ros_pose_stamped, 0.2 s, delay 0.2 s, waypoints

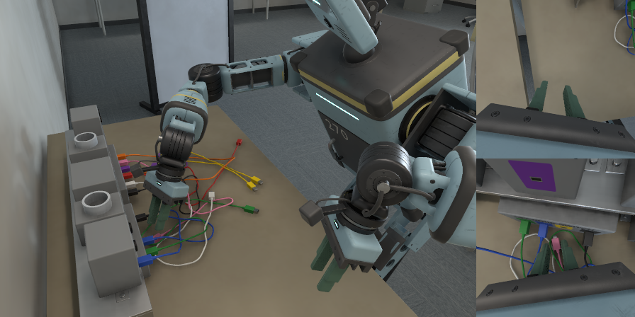R 642 -45 56, 40 17 -90, 38 -93 0, 23. L 446 353 197, 27 -11 -96, -34 -94 1, 32. Base. Camera 739 675 680, -34 -77 -53, -91 41 0
right_pose: {position: {x: 0.6422, y: -0.0451, z: 0.0561}, orientation: {x: -0.957, y: -0.187, z: -0.216, w: 0.044}}
right_gripper: {position: 0.0227}
left_pose: {position: {x: 0.4458, y: 0.3529, z: 0.1965}, orientation: {x: 0.974, y: -0.171, z: 0.145, w: 0.031}}
left_gripper: {position: 0.0317}
base: {forward: 0.0000, left: 0.0000, turn_left: 0.000}

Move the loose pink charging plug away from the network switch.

right_pose: {position: {x: 0.6400, y: -0.0462, z: 0.0220}, orientation: {x: -0.957, y: -0.186, z: -0.216, w: 0.044}}
left_pose: {position: {x: 0.4463, y: 0.3525, z: 0.1962}, orientation: {x: 0.974, y: -0.171, z: 0.145, w: 0.031}}
base: {forward: 0.0001, left: -0.0002, turn_left: 0.000}
